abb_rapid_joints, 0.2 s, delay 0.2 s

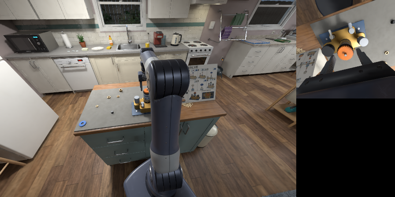R joints 22 25 67 0 87 0, 489 -176 1094, 0 0 -100, 39 92 0, 68. Torso joints 466. Base. Camera 12 109 1499, 63 -39 -67, -52 -85 0
MoveAbsJ [22.4,25.3,67.3,0.1,87.5,0.3], vmax, fine, tool0;
g_MoveTo 68.1;
Set_torso [466.4];
Set_base [0.0,0.0,0.0];

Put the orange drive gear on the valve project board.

MoveAbsJ [22.3,25.3,69.2,0.0,85.1,0.4], vmax, fine, tool0;
